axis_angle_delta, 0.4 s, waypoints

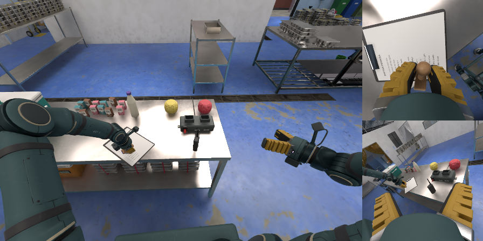R 394 -349 357, 78 59 -21, 52 -79 -32, 87. L 596 239 75, 26 -6 -96, -81 -55 -19, 24. Camera 91 -7 774, 70 -6 -71, -9 -100 0

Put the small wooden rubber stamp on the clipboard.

right position: 0.0 0.0 0.0
left position: 1.2 0.7 0.1; rotation: -0.80 -0.54 0.24 17.8; gripper: 0.2
